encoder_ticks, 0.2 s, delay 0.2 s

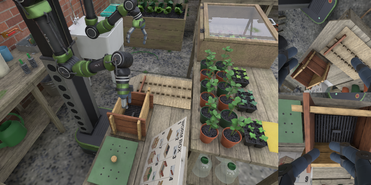R joints 6 1 114 -35 -101 -115, 466 -313 228, 2 7 -100, -15 99 6, 18, tips 0 -18 145, 12 17 146, -12 17 146. L joints 3 -10 139 0 -101 -144, 385 183 303, -8 -38 -92, 82 50 -28, 100, tips 0 59 146, 12 -58 147, -12 -58 147. Torso joints 837. Base. Camera 697 -822 864, -21 67 -71, 97 26 -4
2112,2061,3346,1645,901,737,18,0,-18,145,12,17,146,-12,17,146,2080,1935,3628,2046,897,415,100,0,59,146,12,-58,147,-12,-58,147,837,0,0,2048

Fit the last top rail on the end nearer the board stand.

1944,1987,3397,1712,1019,682,19,0,-18,145,12,18,146,-12,18,146,2080,1936,3627,2046,897,415,100,0,59,146,12,-58,147,-12,-58,147,837,0,0,2048
